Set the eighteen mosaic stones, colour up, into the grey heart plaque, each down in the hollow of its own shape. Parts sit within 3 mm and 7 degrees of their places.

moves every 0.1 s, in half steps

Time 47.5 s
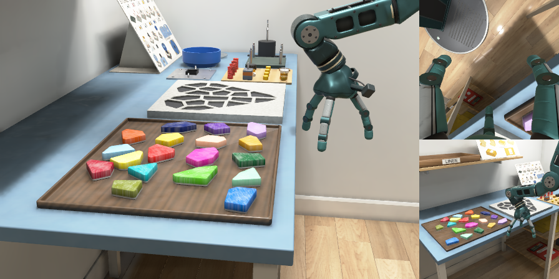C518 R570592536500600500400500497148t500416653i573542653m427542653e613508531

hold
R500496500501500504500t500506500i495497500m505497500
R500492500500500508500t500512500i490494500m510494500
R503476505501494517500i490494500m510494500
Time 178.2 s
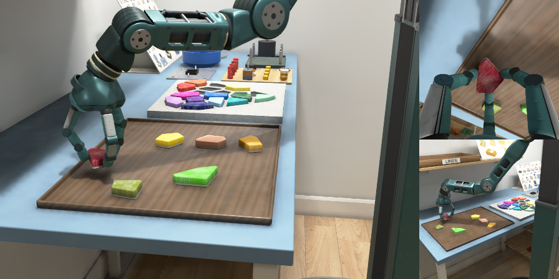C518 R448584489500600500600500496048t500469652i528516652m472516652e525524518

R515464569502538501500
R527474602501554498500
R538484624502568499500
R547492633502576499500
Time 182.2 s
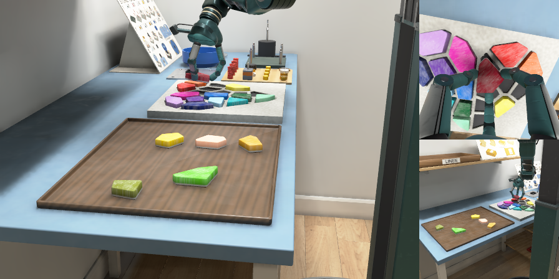C518 R497578636487599500552506585048t500469652i528516652m472516652e543516592

R500500500
hold
hold
R498510499
R498522499499498498500
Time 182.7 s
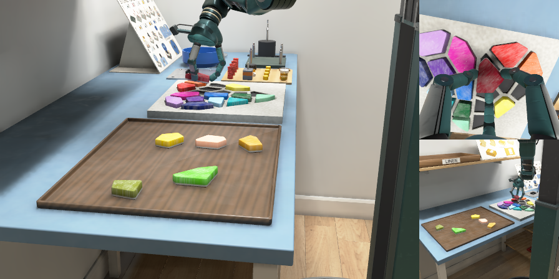C518 R497579636487599501552506585048t500469652i528516652m472516652e543516592

R498528499
R498526499
R500522500
R500516500
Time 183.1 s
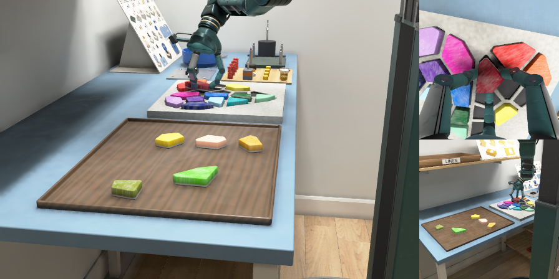C518 R497585636488599500552506585048t500469652i528516652m472516652e542514594

R501510498
R501506498
hold
R500500500
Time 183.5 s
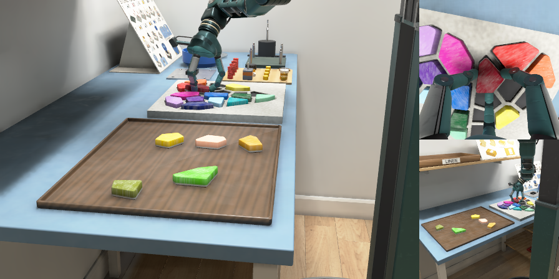C518 R497587636488599500552506585048t500469652i528516652m472516652e542514594

hold
hold
R500500500500498500500t500503499i497498499m503498499
Rt500499500i499500500m501500500
Ri501500500m499500500
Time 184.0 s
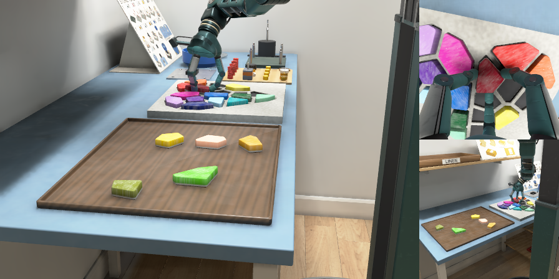C518 R497587636488599500551506586049t500468652i529517652m471517652e542514595

Rt500498500i501501500m498501500
R500496500t500498500i502501500
R500492500t500493500i506503500m494503500
R499486498t500489500i509505500m491505500
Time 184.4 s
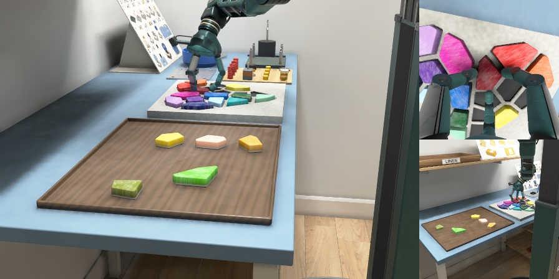C518 R497586636488599500551506586054t500465653i531518652m469518652e542514594

R498480491500502500500i507504500m493504500
R491474474500510500500
R485470454501520498500
R478472422499530498500
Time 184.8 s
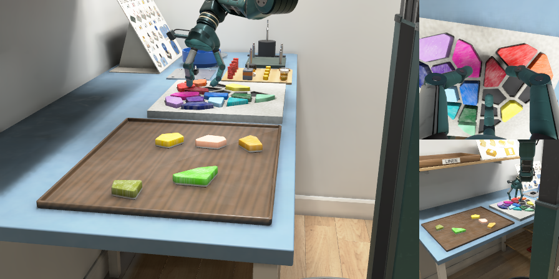C518 R495580631489599501557506582071t500456652i538522652m462522652e543520587

R471476395499538496500
R466484371499544496500
R465490354499546496500
R469496346497544497500
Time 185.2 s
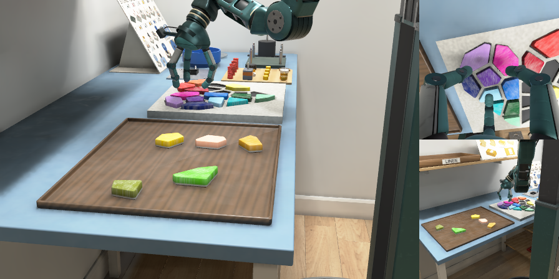C518 R488577605493600504580503561071t500456652i538522652m462522652e548533564

R472498345497538497500
R476500346497532497500
R476502346497526497500
R478506345495520496500
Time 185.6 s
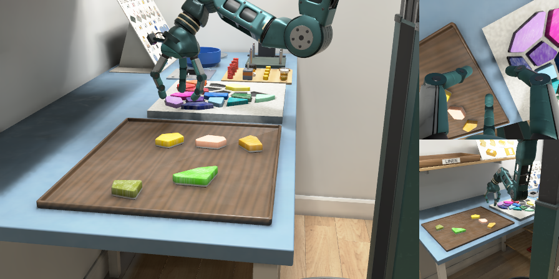C518 R482576571497600504592502539071t500456652i538522652m462522652e556538547

R480510346495516496500
R482516352496514499500
R484522366496512499500
R489522398496510499500
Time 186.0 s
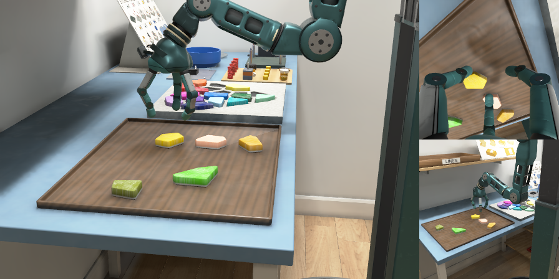C518 R479580540499600502596500529071t500456652i538522652m462522652e560539540

R491516434496506499500
R495510469
R498502491498502499500
hold
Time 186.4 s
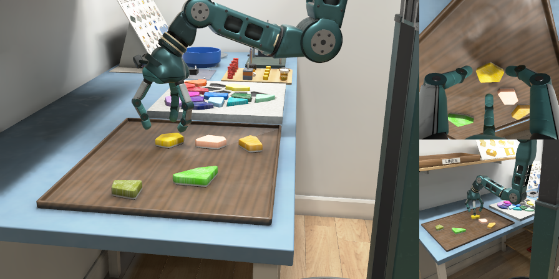C518 R477582531500600501597500526071t500456652i538522652m462522652e559539539

hold
hold
R500516500t500505500i496498500m504498500
R499530502
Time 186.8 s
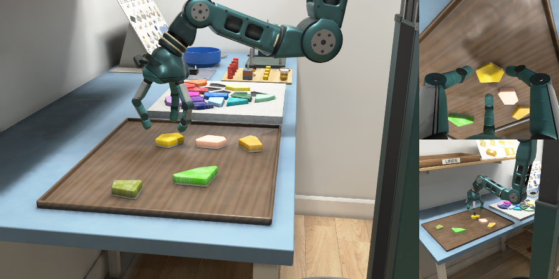C518 R477583531500600500597500526070t500456652i537522652m463522652e559539539

R499534502t500505500i496498500m504498500
R500532500t500505500i496497500m504498500
R500526500499500502500t500505500i496497500m504498500
R500516500t500505500i496497500m504498500
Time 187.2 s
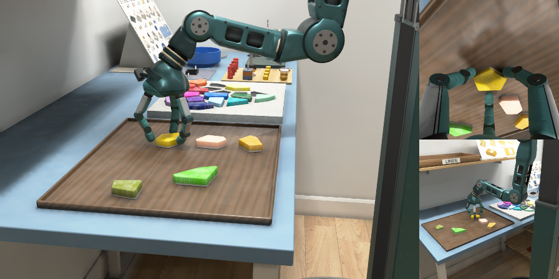C518 R477590531500600500597500526058t500463653i532519652m467519652e560539539

Rt500505500i496498500m504498500
Rt500505500i496498500m504498500
Rt500501500i496498500m504498500
Rt500499500i496497500m500500501
Rt500503499i497498499m503498499
Rt500507498i494497498m507496498
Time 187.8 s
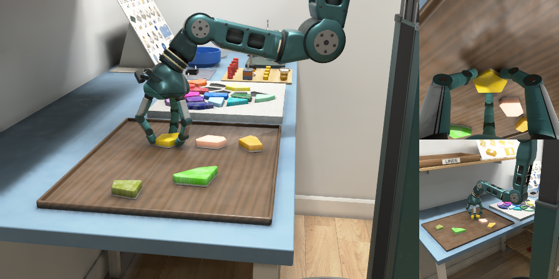C518 R477591531499600500597501526049t500467653i528516653m471517653e560539539

hold
Ri494496498
R500500500
R500498500
R500488500m507496498
R500476500
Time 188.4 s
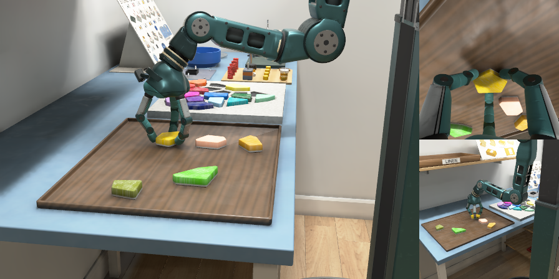C518 R477589531499600500597501526047t500469652i527516652m471517653e560539539

R501466504
R504458514
R513458541
R520462573499498502500
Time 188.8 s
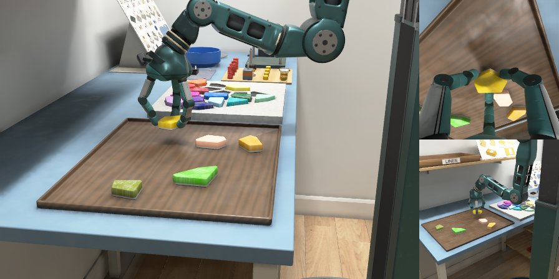C518 R479581537499600500597501526047t500469652i527516652m471517653e560539540

R530472607
R537480632499500504500
R540488644499502504500
R541492648499502504500
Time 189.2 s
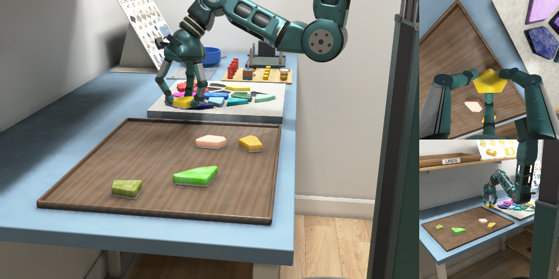C518 R486577562496600499597504526047t500469652i527516652m471517653e563539542

R541496648499498504500
R541498646501496502500
R544500645501490502500
R546502646499484504500
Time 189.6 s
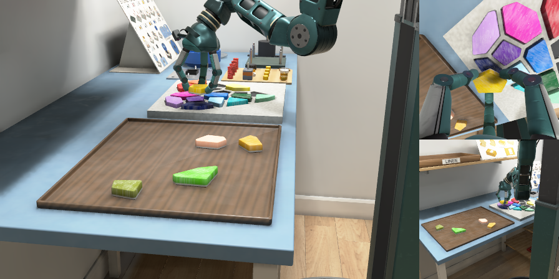C518 R496577597492600497595508531047t500469652i527516652m471517653e559538552

R550504645499480504500i494498498m508497498
R553506642499474502500i494498498m508497498
R553508629499470502500i494498498m508497498
R548506611499472504500i494498498m508497498
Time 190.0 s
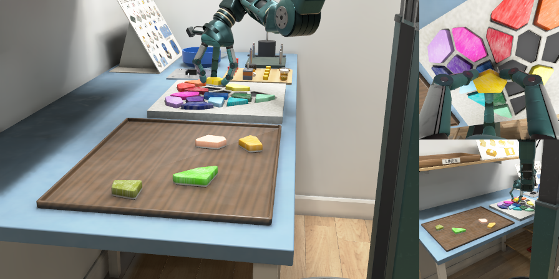C518 R508578626490599493587512548047t500469652i527516652m471517653e554531575

R535504577501478502500i494498498m508497498
R522502546502486501500i494498498m508497498
R511502518i494498498m508497498
R503500505501498498500i494498498m508497498
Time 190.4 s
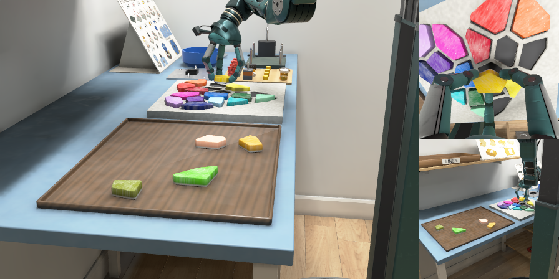C518 R512579635490599493582513556047t500469652i527516652m471517653e554524586

Ri494498498m508497498
Ri494498498m508497498
R500498500i493498499m508497498
Ri493498499m508497498
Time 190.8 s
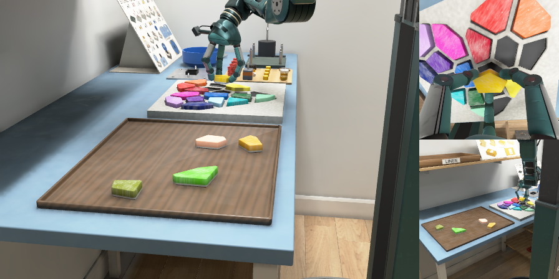C518 R512579635490599493582512556047t500469652i527516652m471517653e553524587

Ri493498498m508498498
Ri493498498m508498498
R500502500i493498498m508498498
R499512502i493499498m508498498
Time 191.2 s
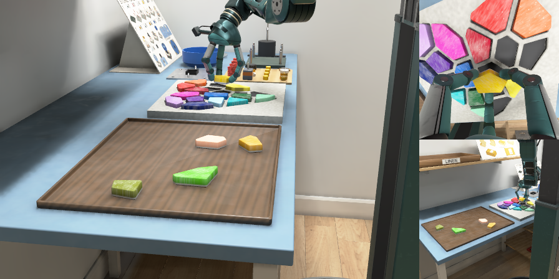C518 R512579635490599493582512556047t500469652i527515652m471517653e554524587

R499520502501502502500i493499498m508498498
R500524500i493499498m508498498
R500526500i493499498m508498498
R500522500i493499498m508498498
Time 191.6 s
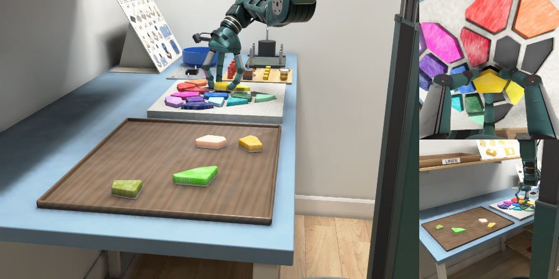C518 R512585635489599493582513555047t500469652i527515652m471517653e554524587

R498516499i493499498m508498498
R498510499i493499498m508498498
R500506500i493499498m508498498
Ri493499498m508498498
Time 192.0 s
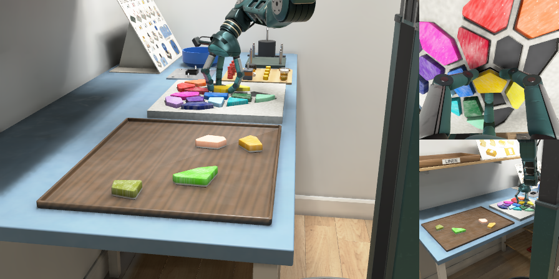C518 R512587635489599493582513556047t500469652i527515652m471517653e554524587

Rt500504499i493499498m508498498
Ri493499498m508498498
Ri493499498m508498498
Rt500503499i495499498m506498498
Rt500501500i498500500m502499500
R500500500500498500500t500499500i501500500m499500500
Rt500499500i501501500m499501500
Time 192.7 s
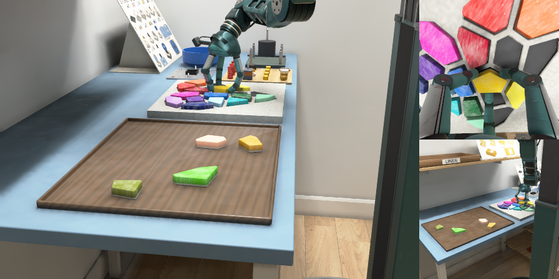C518 R512587635489599493582513556049t500467653i528516653m470517653e553524587

Rt500498500i502501500m498501500
R500498500t500498500i502501500m497501500
R501494498t500494500i506503500m494503500
R499486496t500493500i507504500m494503500
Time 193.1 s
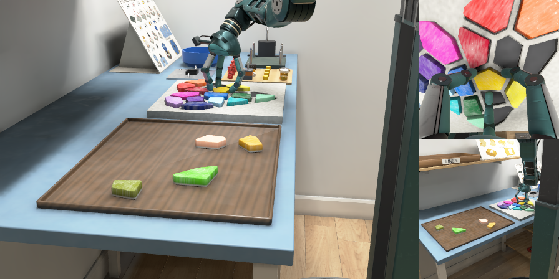C518 R512586635489599493582513556057t500463653i531518653m467519653e553524587

R495480488m496502500
R486472464500504500500
R476470434501506498500
R464472399501506496500
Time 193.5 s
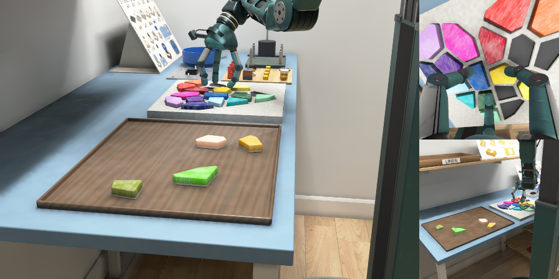C518 R508580625490599494583511554065t500459653i536521653m464521653e554528579

R455476372
R454484356501502498500
R454492354501500498500
R457496353501494498500
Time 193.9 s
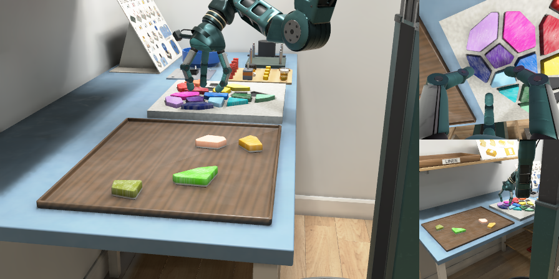C518 R498577595492600496584509554066t500459653i536521653m464521653e556536558

R459496352499490498500
R462498350499486498500
R464498351501482498500
R466500352501478498500
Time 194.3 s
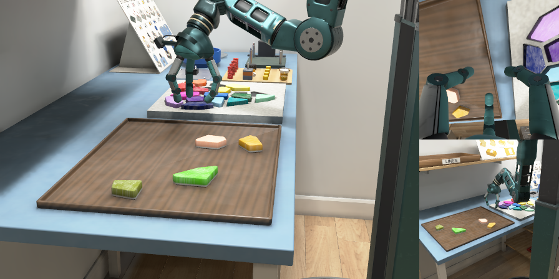C518 R490576563495600496578506563066t500459653i536521653m464521653e561539546

R466500350500476500500
R466500350500476500500
R468502350501476498500
R464504351501478498500
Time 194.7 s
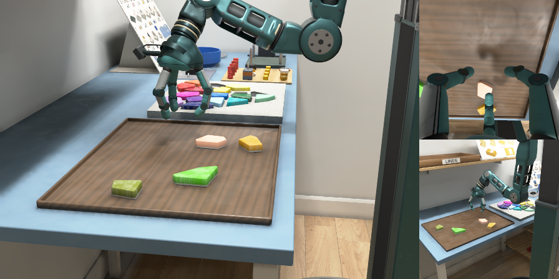C518 R484576535497600497567504574066t500459653i536521653m464521653e560539541

R462504350498480499500
R459504352498484499500
R457504351501490498500
R453506352501494498500
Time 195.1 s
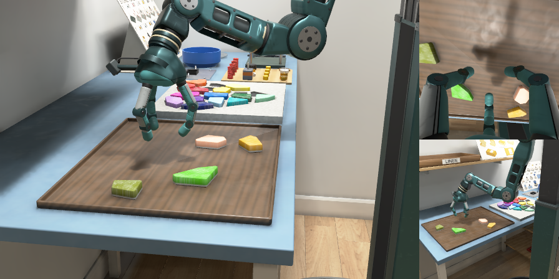C518 R475577499500600499558501582066t500459653i536521653m464521653e548537534

R450508355500498500500
R450514362500502500500
R453518373502504501500
R464516405500504500500
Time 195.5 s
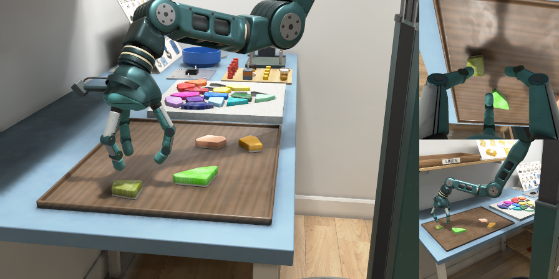C518 R465581470501600500559499581066t500459653i536521653m464521653e533529519

R476512441500504500500
R487508473
hold
hold
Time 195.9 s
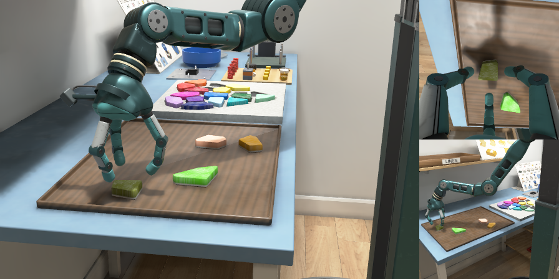C518 R463582465501600500560499580066t500459653i536521653m464521653e529525514

hold
hold
R498514501499502502500t500503500i497498500m503499500
R497528503t500505500i495497500m504497500
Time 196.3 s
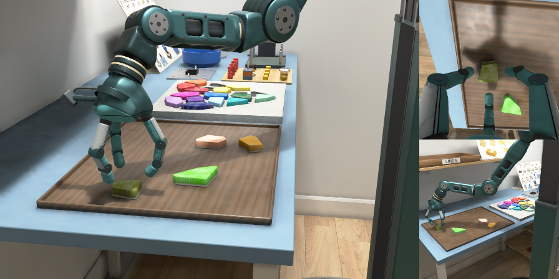C518 R462584465500600500561500579063t500460653i535520653m465520653e529525514

R499536504t500505500
R498532501t500505500i495497500m505497500
R498524499t500505500i495497500m505497500
R500516500t500505500i495497500
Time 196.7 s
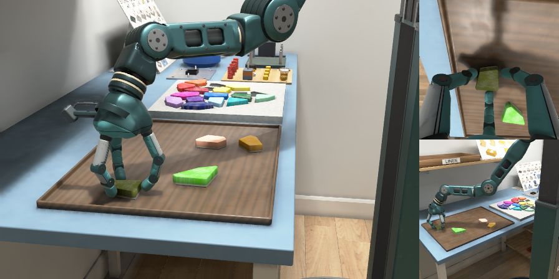C518 R462590466500600500561500579050t500467653i529517653m471517653e528525514

R502508501499500502500t500505500i495497500m505497500
R502502501t500505500i495497500m504497500
Rt500501500i495497500m505497500
Rt500502499i498499499m501499499
Rt500505498i495497498m505497498
Rt500507498i493496497m507496497
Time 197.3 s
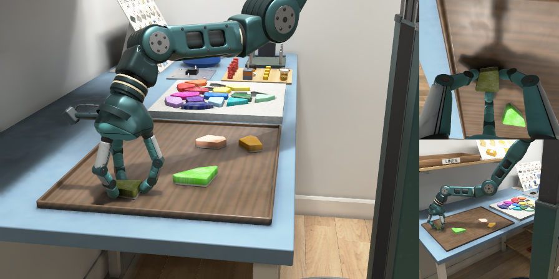C518 R462591466499600500561501579043t500470652i525514653m474515653e529525514

hold
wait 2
R500498500
R500488500
R499474502
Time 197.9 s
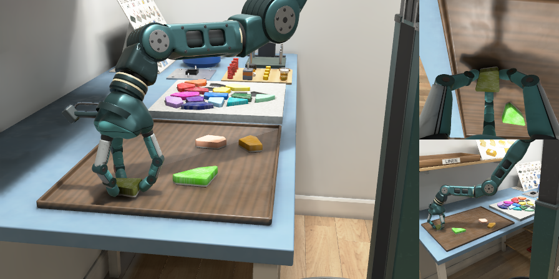C518 R462589466499600500561501579042t500470653i525514653m474515652e529525514

R501464504
R502460513500502500500
R508460542498506499500
R515464576499510498500
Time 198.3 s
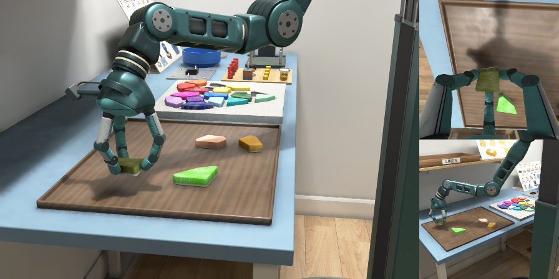C518 R463581472499600499563501578042t500470653i525514653m474515652e531527517

R521472611499518498500
R528480636498524499500
R533488648496526499500
R536492649497528497500
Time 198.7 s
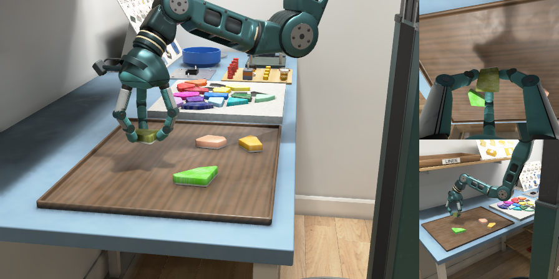C518 R469577501499600496576503565042t500470653i525514653m474515652e543535531

R538496650499534498500
R539498648498536499500
R541498646498538499500
R543498647499542498500
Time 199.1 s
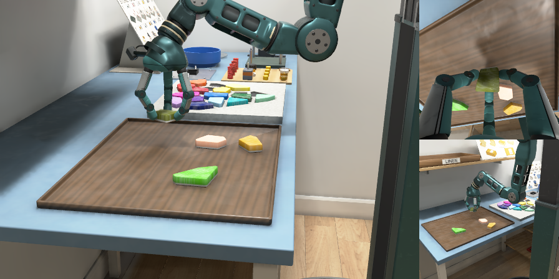C518 R478576532498600493591504542042t500470653i525514653m474515652e557539540

R547500648499546498500
R550500647500548500500
R552502645500548500500
R555502644500548500500
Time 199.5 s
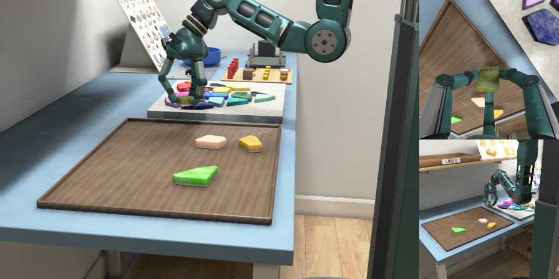C518 R489576563496600492600505508042t500470653i525514653m474515652e565539542

R559502643500550500500
R561504642500550500500
R566504639499548502500
R571504639499546502500
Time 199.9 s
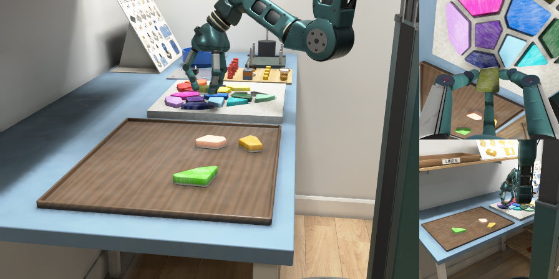C518 R503576593491599492596506472042t500470653i525514653m474515652e566539544

R576506636500544500500
R579506633500540500500
R579506626502538501500
R575506612501532502500
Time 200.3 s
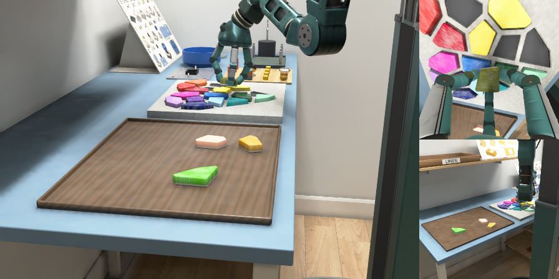C518 R519578620488599494584507446042t500470653i525514653m474515652e564538553

R558504584502522501500
R538502555502514501500
R519500527502508501500
R506500508
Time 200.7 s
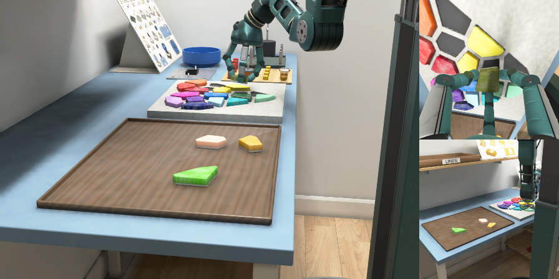C518 R527578630486599496578508438042t500470653i525514653m474515652e565537560

R500500500501500498500
hold
hold
R500510500
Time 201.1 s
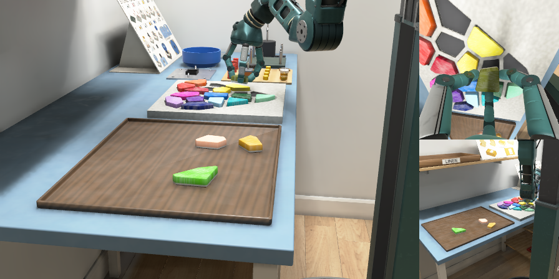C518 R527579631487599496578508438042t500470653i525514653m474515652e564537560

R501522498
R501528496
R501526498
R500522500
